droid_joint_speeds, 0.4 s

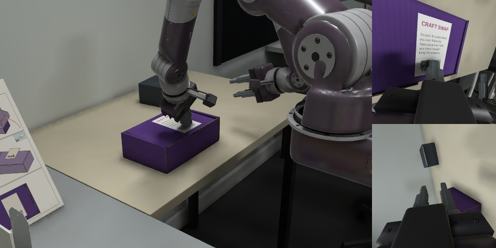R joints 3 68 3 135 2 -96 89, 492 -218 136, 94 -8 -34, -34 -1 -94, 30. L joints -13 59 4 96 94 27 -74, 526 -25 88, 24 -52 -82, -4 -85 52, 0. Torso joints 748. Base. Camera -154 782 543, 59 -70 -40, -77 -64 -1

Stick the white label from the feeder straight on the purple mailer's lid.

[0.00, 0.00, 0.00, 0.00, 0.00, -0.01, 0.00, 0.69, 0.32, -0.40, 0.14, 0.33, 0.02, 0.11, -0.34, 0.84, 0.000, 0.000, 0.000, 0.000]
